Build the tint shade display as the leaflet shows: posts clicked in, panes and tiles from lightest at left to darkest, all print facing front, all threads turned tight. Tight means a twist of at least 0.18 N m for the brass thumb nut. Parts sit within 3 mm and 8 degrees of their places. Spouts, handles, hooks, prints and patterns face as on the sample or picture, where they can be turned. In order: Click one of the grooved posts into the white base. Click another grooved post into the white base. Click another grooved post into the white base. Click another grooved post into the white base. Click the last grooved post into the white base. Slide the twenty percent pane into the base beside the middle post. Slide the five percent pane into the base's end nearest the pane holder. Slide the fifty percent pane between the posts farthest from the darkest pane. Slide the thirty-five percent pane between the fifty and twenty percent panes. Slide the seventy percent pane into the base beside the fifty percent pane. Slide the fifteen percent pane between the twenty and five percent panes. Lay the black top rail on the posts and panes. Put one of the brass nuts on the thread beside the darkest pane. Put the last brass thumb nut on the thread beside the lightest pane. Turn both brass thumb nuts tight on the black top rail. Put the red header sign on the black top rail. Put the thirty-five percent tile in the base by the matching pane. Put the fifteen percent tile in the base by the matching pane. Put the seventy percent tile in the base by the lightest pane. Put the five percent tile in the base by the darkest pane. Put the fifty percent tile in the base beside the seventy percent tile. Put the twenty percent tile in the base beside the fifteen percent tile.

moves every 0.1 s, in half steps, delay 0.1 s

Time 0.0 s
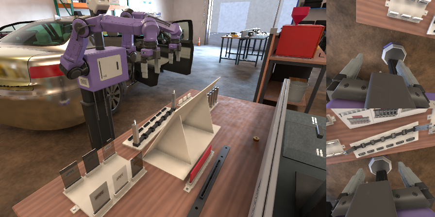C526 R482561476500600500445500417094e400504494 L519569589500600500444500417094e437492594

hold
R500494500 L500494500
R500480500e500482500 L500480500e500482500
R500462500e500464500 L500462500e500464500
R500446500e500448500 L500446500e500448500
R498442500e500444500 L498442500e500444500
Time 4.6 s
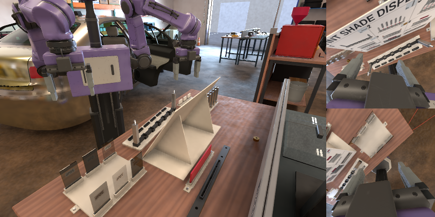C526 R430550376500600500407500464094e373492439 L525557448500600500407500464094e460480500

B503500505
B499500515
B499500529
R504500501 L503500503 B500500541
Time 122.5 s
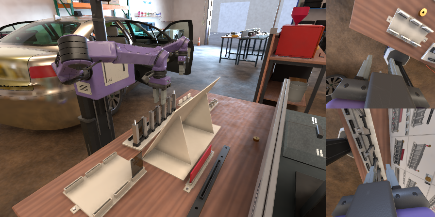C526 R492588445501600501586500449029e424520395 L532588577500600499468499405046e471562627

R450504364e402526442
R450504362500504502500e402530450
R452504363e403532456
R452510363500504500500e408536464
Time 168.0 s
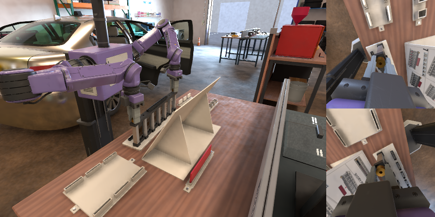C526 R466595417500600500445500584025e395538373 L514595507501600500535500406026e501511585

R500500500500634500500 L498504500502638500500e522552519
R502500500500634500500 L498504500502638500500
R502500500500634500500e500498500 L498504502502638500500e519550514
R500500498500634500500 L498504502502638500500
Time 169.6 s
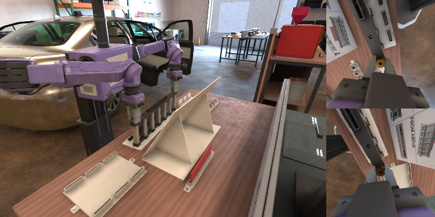C526 R466595417500600500560500420024e395530375 L514595507500600500463500593026e508536591

R500498500500634498500 L500502502500638498500
R500498500500634498500 L500502500500638498500e505532497
R500498500500634500500 L500502500500638498500
R500498500500634500500 L500502500500638498500e504538499
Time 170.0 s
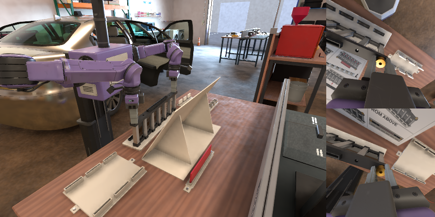C526 R466595417500600500498500400024e395529375 L514595507500600500531500595026e509540591

R500498500500634500500 L500502500500638498500
R500498500500636500500e497482503 L500502500500638498500
R500498500500636500500e498492502 L500502500500638498500e503536497
R500498500500636498500 L500502500500632498500
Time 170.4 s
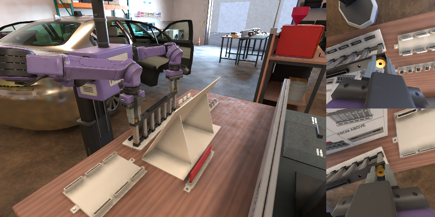C526 R466595417500600500429500429024e395524377 L514595508500600500589500546026e509545591

R500498500500634500500 L500502500500596498500
R500498500500628500500e499468512
R500498500500592500500
hold
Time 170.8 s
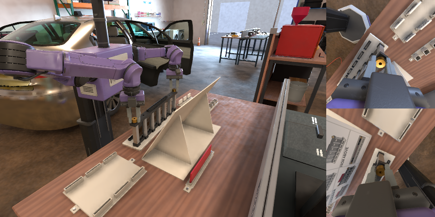C526 R466595417500600500400500497024e395521378 L514595508500600500600500497026e510549591

R500498500500518498500
hold
hold
hold
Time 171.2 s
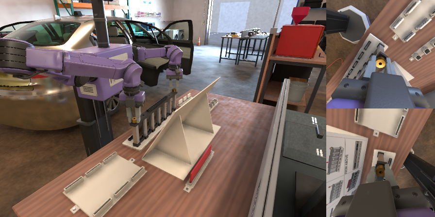C526 R466595417500600500401500511024e395520379 L514595508500600500600500496026e510550591

R500498500500500500512 L500502500500500500511
hold
hold
hold
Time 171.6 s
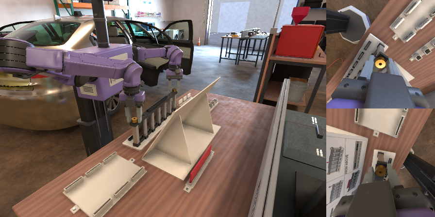C526 R466595417500600500401500511036e395519379 L514595508500600500600500496037e510550591

R500500500500476498500 L500498500500478498500
R500500500500436498500 L500498500500436498500
R500500500500396500500e495532485 L500500500500398500500e502478502
R500500500500374500500 L500500500500376500500
R500500500500368500500 L500500500498370500500
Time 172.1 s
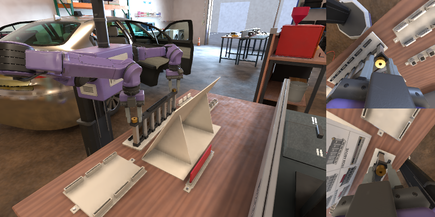C526 R466595417501600500401501483036e394522378 L514595508501600500597499523037e510547591

R500500500500366500500e500532490 L500500500498368500500e498472502
R498500500498366500500 L500500500498366500500
R498500502498368500500 L500500500500366500500
R500500500498368500500 L500498500500366500500e497468497
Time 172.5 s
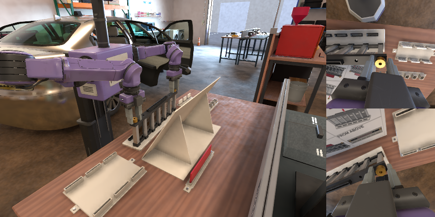C526 R466595417500600500448500415036e394528375 L514595508500600500547500588037e509541591

R500500500500368500500 L500498500500368500500
R500500500500366500500 L500500500500368500500e497472497
R500500500500366500500 L500500500500366500500
R500500500498366500500 L500500500498366500500e496476501
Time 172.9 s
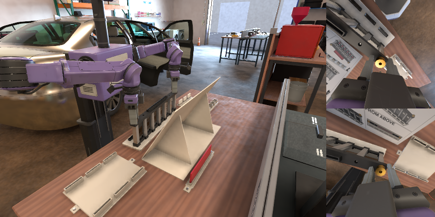C526 R466595417500600500521500402036e394531374 L514595507500600500474500597037e508536591

R500500500498366500500e501520494 L500500500498366500500
R500500500498366500500 L500500502500366500500
R500500500500364500500 L500500502500366500500
R500500500500364500500 L500498500500366500500e493466494
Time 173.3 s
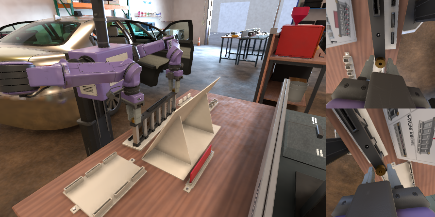C526 R466595417500600500583500444036e395534374 L514596508500600500414500551037e507531591

R500500500500366500500 L500498500500368500500
R500500500498366500500 L498500500500368500500
R500500500498366500500 L500500500498366500500e491468496
R500500500498366500500 L500500500498366500500
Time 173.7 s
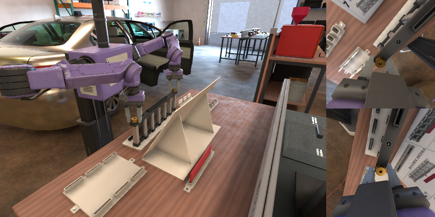C526 R466595417500600500600500508036e395535374 L514595508500600500401500487037e506527590

R500500500500366500500 L500500500498366500500
R500500500500368500500 L500498500500368500500e488462489
R500500500500366500500 L500498500500368500500
R498500500500366500500 L500500500500382500500e488468489
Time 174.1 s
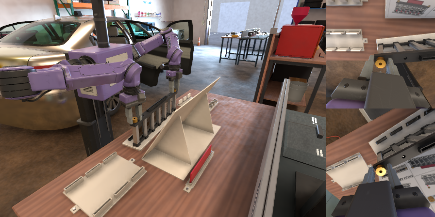C526 R467595417500600500559500581036e395537373 L514595508501600500445500417037e504519588

R500500502500366500500 L500500500498406500500
R500500502500366500500 L498500500500438500463
R500500500500366500500 L500498500500468500500
R500500500500380500500 L500500500500512500500
